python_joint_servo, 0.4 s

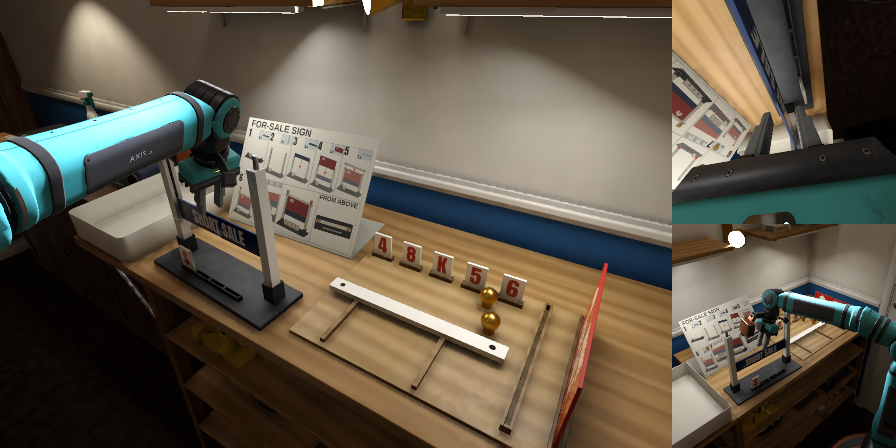R joints -19 -4 95 18 82 -72, 592 255 200, 0 33 -94, -100 1 0, 32. Base. Camera 202 -448 600, 64 57 -52, 65 -76 -4
arm.servo_j([-0.329, -0.063, 1.667, 0.320, 1.426, -1.257])
arm.gripper.move(0.032)
base.move(0.000, 0.000, 0.000)

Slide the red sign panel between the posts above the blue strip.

arm.servo_j([-0.295, -0.187, 1.706, 0.267, 1.409, -0.938])
